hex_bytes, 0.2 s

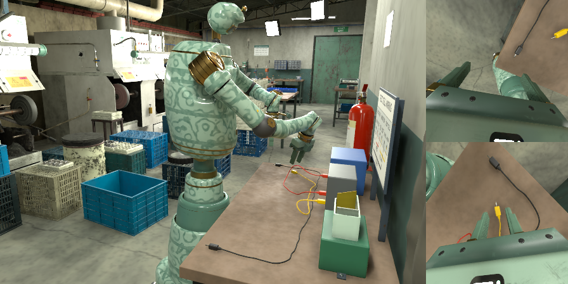R 390 445 1485, -19 94 28, 82 0 57, 36. L 303 394 1664, 0 100 0, -16 0 -99, 110. Base. Camera 510, 0 23 97, 100 0 0

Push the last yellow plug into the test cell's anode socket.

7E17F78757F8801819ABD800800800800800800000800800800
